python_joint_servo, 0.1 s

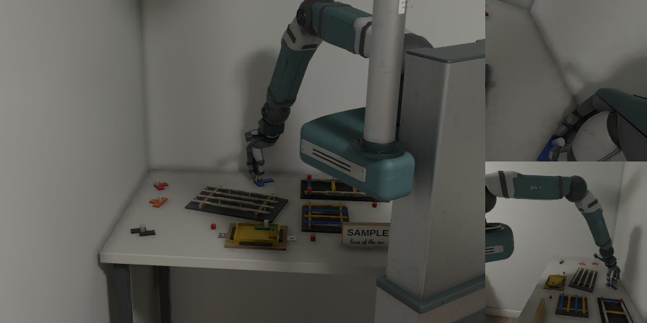R joints 8 76 74 1 0, 686 -76 26, -14 2 -99, 98 -14 -14, 16, tips 15 32 125, 21 63 126, 4 62 126. Torso joints 810. Camera -823 923 768, 79 -50 -36, -53 -85 0
arm.servo_j([0.144, 1.333, 1.289, 0.013, -0.002])
arm.gripper.move(0.016)
arm.move_thumb(0.015, 0.032, 0.125)
arm.move_index(0.021, 0.063, 0.126)
arm.move_middle(0.004, 0.062, 0.126)
torso.move(0.810)

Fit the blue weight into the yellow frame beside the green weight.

arm.servo_j([0.144, 1.339, 1.285, 0.009, -0.002])
arm.gripper.move(0.005)
arm.move_thumb(0.015, 0.037, 0.125)
arm.move_index(0.021, 0.057, 0.126)
arm.move_middle(0.004, 0.056, 0.126)
